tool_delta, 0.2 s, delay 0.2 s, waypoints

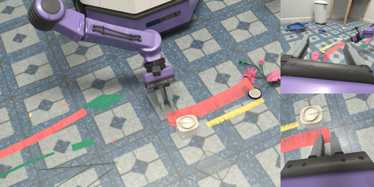R -20 1192 829, 21 73 -65, -95 0 -31, 20. L 351 964 1161, -31 7 -95, -94 9 32, 94. Camera 1244, -7 80 59, 100 9 0

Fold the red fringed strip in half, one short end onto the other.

R487500527500500500500 L500500500
